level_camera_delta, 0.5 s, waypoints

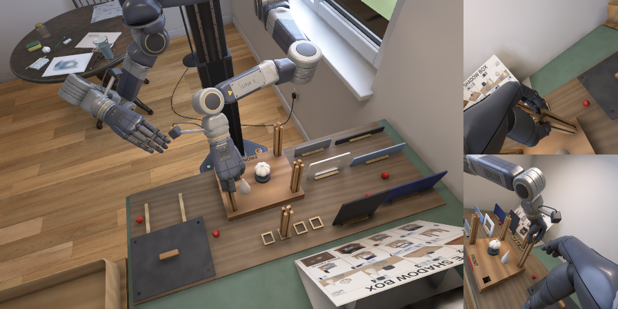R -291 552 482, 41 91 -2, 73 -34 -60, 96, tips 15 -12 123, 21 106 124, 4 106 125, -13 107 122, -28 104 102. L -91 637 366, 0 100 -1, -32 1 95, 17, tips 15 -29 124, 25 -61 125, 7 -62 125, -10 -43 56, -22 -42 51. Base. Camera 1708, -10 80 59, 99 12 0

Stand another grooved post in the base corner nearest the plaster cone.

R499500500 L499524498500500500486t504471489i496515495m499513494r500500500l501501501 B500500500
